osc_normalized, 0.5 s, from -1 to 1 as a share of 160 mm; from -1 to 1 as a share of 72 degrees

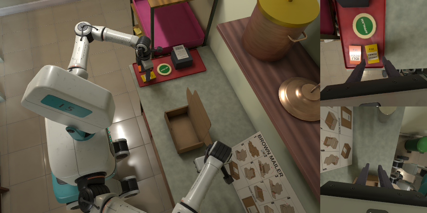R 498 -248 196, 0 0 -100, -100 0 0, 34. L 408 386 54, 0 -1 -100, 13 -99 1, 63. Base. Camera 229 -395 1215, 15 43 -89, 96 -29 2

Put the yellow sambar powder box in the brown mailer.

[0.000, 0.000, 0.000, 0.000, 0.000, 0.000, 0.47, -0.002, -0.001, -0.150, 0.000, 0.000, 0.000, 0.01, 0.000, 0.000, 0.000]
